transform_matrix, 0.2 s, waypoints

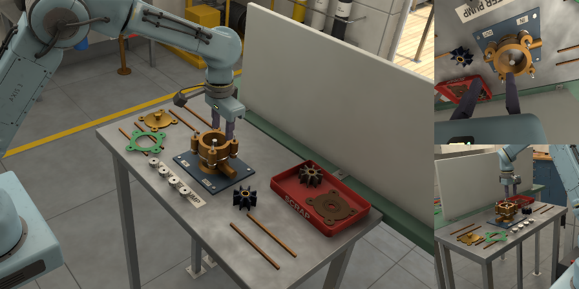R 579 -170 140, 0 0 -100, 9 100 0, 44. Base. Camera 31 -811 717, 52 61 -60, 78 -63 4
matrix: -0.996 0.093 0.004 0.579 0.093 0.996 -0.003 -0.170 -0.005 -0.003 -1.000 0.140; gripper: 0.044
base: 0.000 0.000 0.000

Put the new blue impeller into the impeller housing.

matrix: -0.982 0.188 0.004 0.576 0.188 0.982 -0.004 -0.225 -0.005 -0.003 -1.000 0.139; gripper: 0.066
